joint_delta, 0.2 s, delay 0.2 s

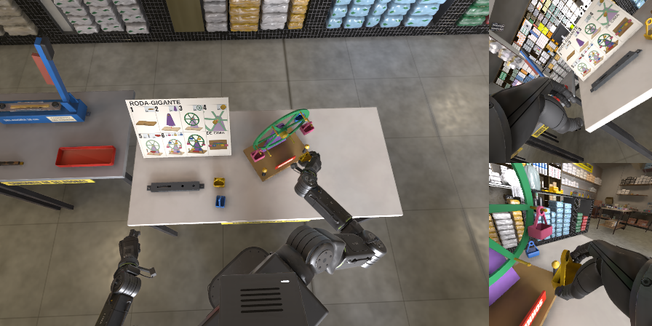R joints -43 34 23 115 -18 -62 127, 297 -564 131, 57 -25 -79, -18 -97 18, 46, tips 13 9 105, 20 68 105, 6 68 105, -8 36 47, -18 35 43. L joints 38 62 -72 115 4 -30 56, 496 178 161, 37 -9 -93, -78 51 -36, 28, tips 13 -19 104, 20 -59 105, 5 -60 105, -8 -34 55, -18 -32 50. Torso joints 813. Base. Camera 158 -58 1228, 26 -25 -93, -67 -74 1

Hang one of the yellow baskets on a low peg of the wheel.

R660439333390249532581485t501513499i499493500m500494499r500500500l500500500 L499500500500499501501499t500500500i500500500r500500500l499500500
